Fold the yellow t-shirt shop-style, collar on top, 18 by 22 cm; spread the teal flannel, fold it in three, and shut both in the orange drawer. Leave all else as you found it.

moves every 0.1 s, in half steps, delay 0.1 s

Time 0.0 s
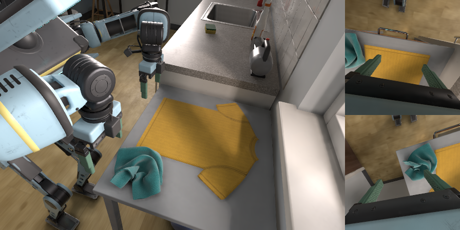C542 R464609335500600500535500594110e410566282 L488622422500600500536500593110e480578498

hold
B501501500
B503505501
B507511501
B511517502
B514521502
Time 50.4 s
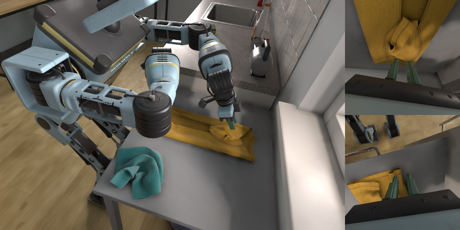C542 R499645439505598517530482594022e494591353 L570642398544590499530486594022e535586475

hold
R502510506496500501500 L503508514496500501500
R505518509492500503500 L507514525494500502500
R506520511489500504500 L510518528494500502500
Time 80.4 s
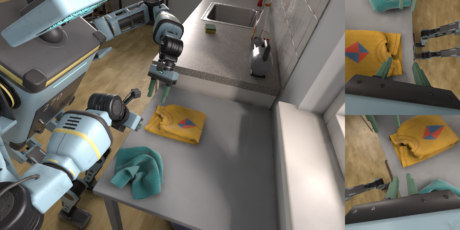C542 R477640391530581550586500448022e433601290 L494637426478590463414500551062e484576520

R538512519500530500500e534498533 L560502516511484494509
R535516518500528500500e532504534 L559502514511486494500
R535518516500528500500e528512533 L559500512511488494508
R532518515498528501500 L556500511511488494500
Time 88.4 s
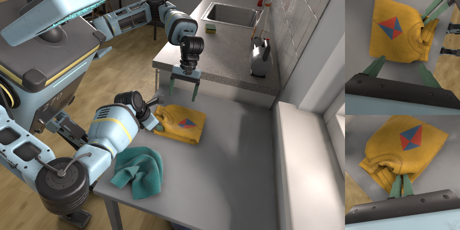C542 R498653402547582532556500417007e449609310 L520637431492597475405500531090e488572512

R500500500500500500495
hold
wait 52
R501498502
R503496503
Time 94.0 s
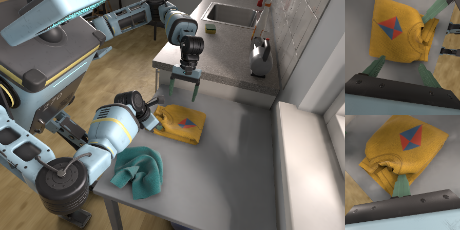C542 R498653402547582532556500417000e449609310 L520637431492597475405500531090e488572512

R505494503e505488503
R505492503
R505492503
R507492502
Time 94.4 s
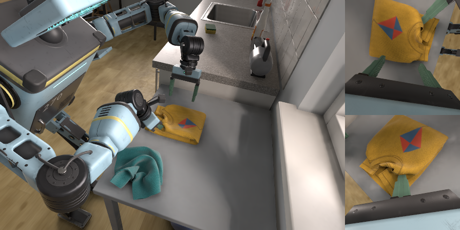C542 R499652402547582532556500417000e450607311 L520637431492597476405500531090e488572512

R511494501
R513494500
R515496499
R516498499
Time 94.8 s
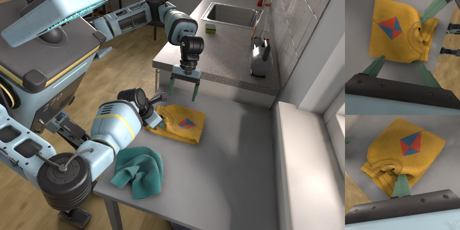C542 R501651402547582532556500417000e450606312 L520637431492597475405500531090e488572512

R518498496
R520500496
R522500495499500498500
R521502493
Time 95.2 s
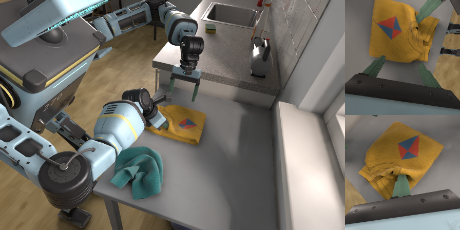C542 R505650402547582532556500417000e451606312 L520637431492597475405500531090e488572512

R521500493
R519500494
R514500498
R509500497
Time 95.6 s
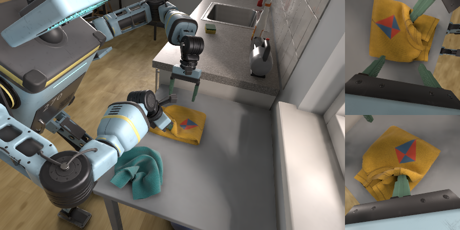C542 R509650401548582532556500417000e451606313 L520637431492597475405500531090e488572512

R505492496
R501482496
R499472496
R498468494500500500507
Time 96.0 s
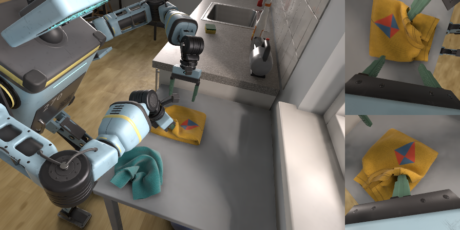C542 R510649400548582532556500417000e451605313 L520637431492597475405500531090e488572512

R496474493
R493486492501500502507
R487494494
R484496495500500500505
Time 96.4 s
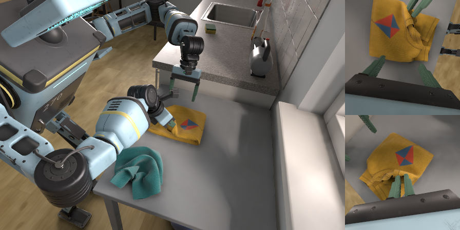C542 R509643399547582532556500417011e450603311 L520637431492597475405500531090e488572512

R478496497e494490489
R474498498500500500505
R472498499
R470500499500500500504
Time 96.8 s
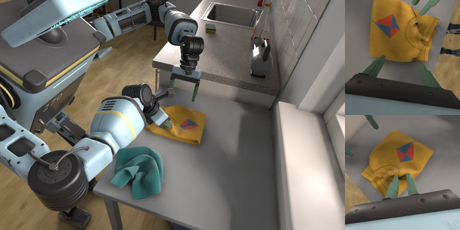C542 R505643398548582532556500417021e449601309 L520637431492597475405500531090e488572512

R470500499
R475500500
R485500501
hold
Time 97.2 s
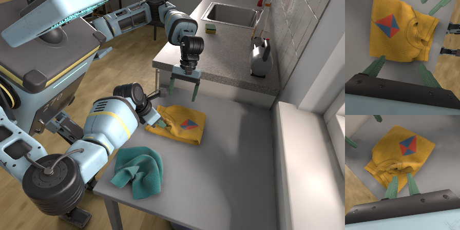C542 R499643397548582532556500417025e448602307 L520637431492597475405500531090e488572512

hold
hold
R503504503
R508506506500500500504
R509510510
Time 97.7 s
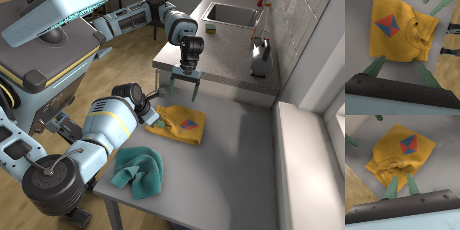C542 R498643398548582532556500417025e448602307 L520637431492597475405500531090e488572512

R512512511
R512512511
R512512511500500500505
R512514511
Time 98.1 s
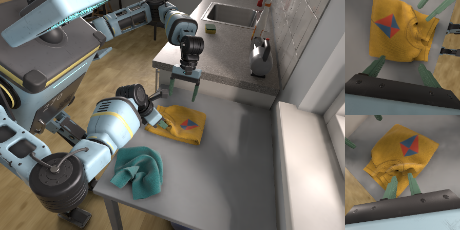C542 R501645400548582532556500417029e449603309 L520637431492597476405500531090e488572512

R514514510
R513514508
R513516508
R511516507
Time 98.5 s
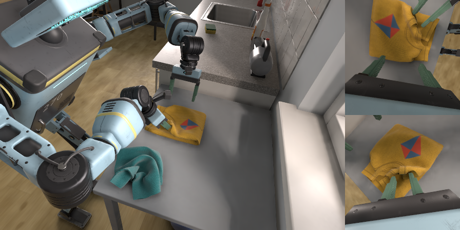C542 R503648402547582532556500417034e451605312 L520637431492597476405500531090e488572512

R511514507
R510512505
R508510506
R505506503
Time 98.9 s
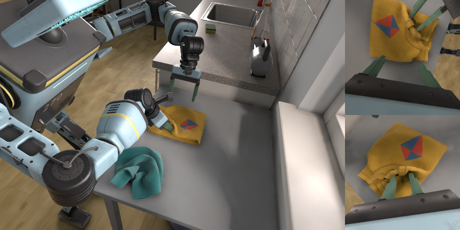C542 R506651403547582532556500417034e452607314 L520637431492597476405500531090e488572512

hold
hold
R500504500
R500506500
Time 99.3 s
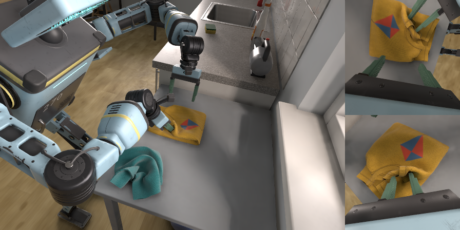C542 R507652404548582532556500417034e452607315 L520637431492597475405500531090e488572512

R499508498
R499508498500500500493
hold
R499502503500500500494
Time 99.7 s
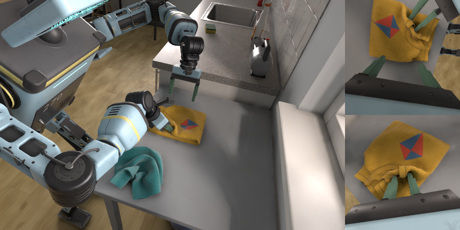C542 R506654404548582532556500417027e452608314 L520637431492597475405500531090e488572512

R497500505
R497500505500500500494
R499500503
R499500503500500500494
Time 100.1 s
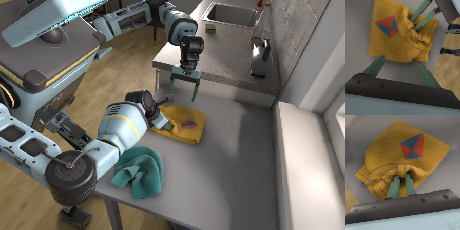C542 R506653404548582532556500417016e452608315 L520637431492597475405500531090e488572512

R497500505e504490505
R497502505500500500497e504490505
Re501498502
R497502503500500500495
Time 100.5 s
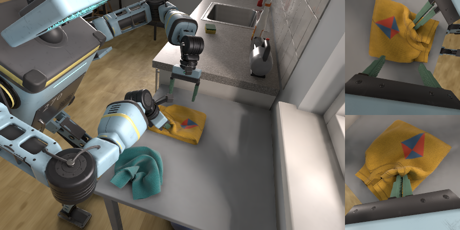C542 R506654405548582532556500417005e452607315 L520637431492597475405500531090e488572512

R497500505
hold
R499500503
hold
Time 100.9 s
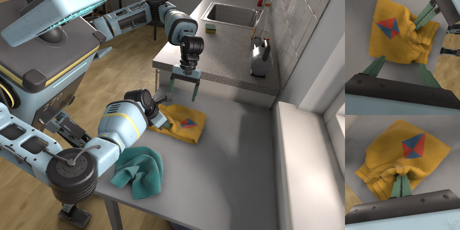C542 R505654406548582532556500417002e452607316 L520637431492597475405500531090e488572512

hold
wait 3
R500496500499498503500
R500492500499496503500
R498490501499494503500
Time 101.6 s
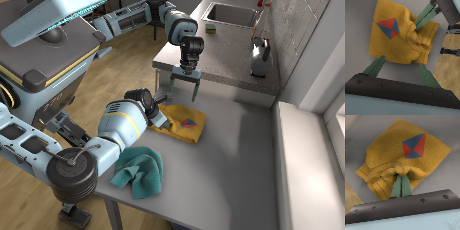C542 R505653406547582532556500417002e452607316 L520637431492597475405500531090e488572512

R496490499499494503500
R495490497499494503500
R493490498499494503500
R492492501499492503500
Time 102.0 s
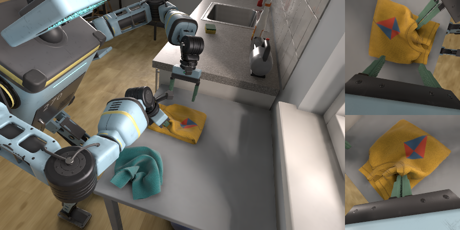C542 R504651405544583533560500420002e452605315 L520637431492597475405500531090e488572512

R492494501498488501500
R491496499496486501500
R489498497497484503500
R487498498499484503500
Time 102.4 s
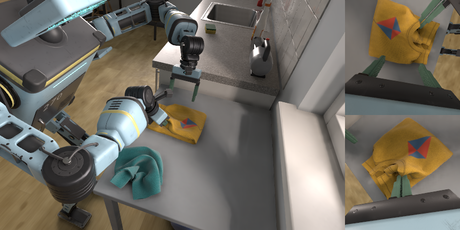C542 R502650405540585535567499426002e452604314 L520637431492597475405500531090e488572512

R487498498499484503500
R485500499497486503500
R485500499497486503500
R487500498499488503500
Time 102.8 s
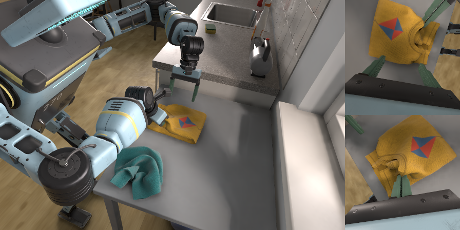C542 R499650405534586538575500434002e451603313 L520637431492597475405500531090e488572512

R489500497499490503500
hold
R497500499500498500500
hold
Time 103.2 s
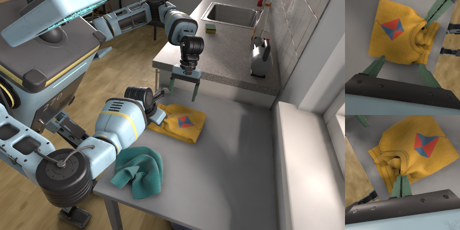C542 R497649405531587539578500438002e451603312 L520637431492597475405500531090e488572512

hold
hold
R498500501495502504500
R496500501490508509500
R496500501485510513500
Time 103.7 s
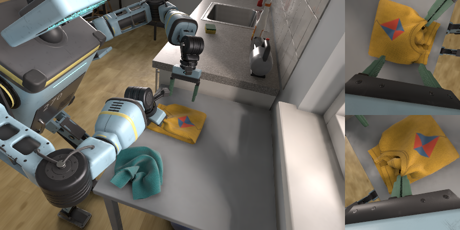C542 R497649404530587538578500438002e451603312 L520637431492597476405500531090e488572512

R496500501484512516500
R496500501484514516500
R496500499484514516500
R496500499483514518500
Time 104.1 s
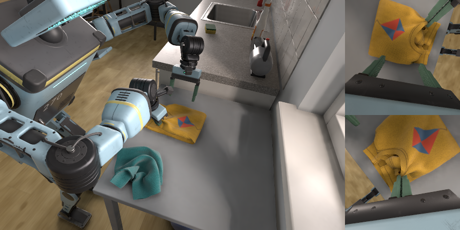C542 R496650405523594526572501431002e455599319 L520637431492597476405500531090e488572512

R496500499481514519500
R494500502481516519500
R494502500482516521500
R494502500484516522500
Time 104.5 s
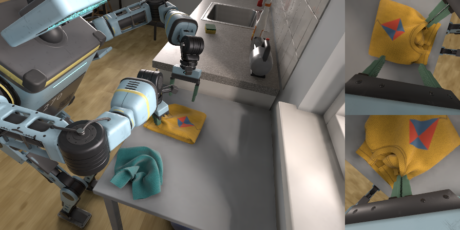C542 R495650405512599511564501423002e458595328 L520637431492597476405500531090e488572512

R494504500484518522500
R494506500486518521500
R494506500488518521500
R494506500488518521500
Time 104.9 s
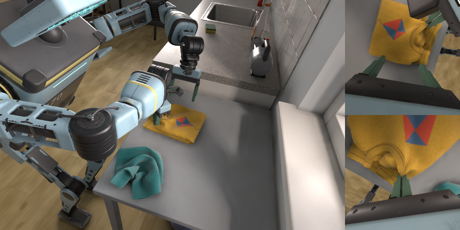C542 R494650405496600499554501416002e461594337 L520637431492597476405500531090e488572512

R494506500487516519500
R496508499490514516500
R496506499492512513510
R496504499494506508500
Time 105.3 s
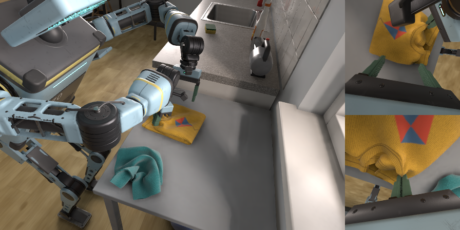C542 R493652405482598492543500410002e462595344 L520637431492597476405500531090e488572512

R496502499499502503516
R497500499
R497498499
R496492499501498497500
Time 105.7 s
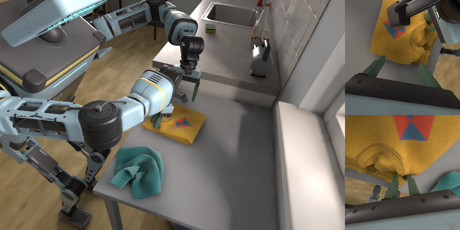C542 R492652404478597490540500409024e462596345 L520637431492597475405500531090e488572512

R491488499504498492500
R490486495505496490500e498484473
R491484492506494487500e496482470
R495480491509492482500e494482462
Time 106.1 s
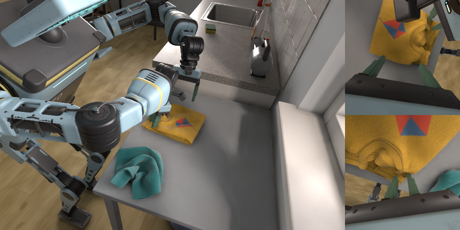C542 R490650404483598492542500409024e461594341 L520637431492597475405500531090e488572512

R497476491512488479500 Le499494498
R498476486514486479500
R499476484513486477500
R499478484513486477500
